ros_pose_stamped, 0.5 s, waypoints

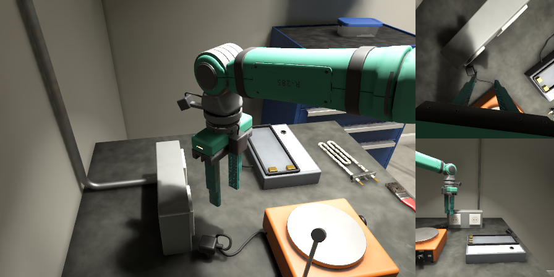R 679 -34 150, -5 3 -100, -77 -63 2, 55. Camera 793 417 603, -14 -82 -56, -99 17 0
pose: {position: {x: 0.6791, y: -0.0342, z: 0.1500}, orientation: {x: -0.903, y: 0.429, z: 0.027, w: 0.002}}
gripper: {position: 0.0550}

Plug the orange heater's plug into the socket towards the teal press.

pose: {position: {x: 0.7247, y: 0.0087, z: 0.0948}, orientation: {x: -0.977, y: 0.213, z: 0.028, w: 0.008}}
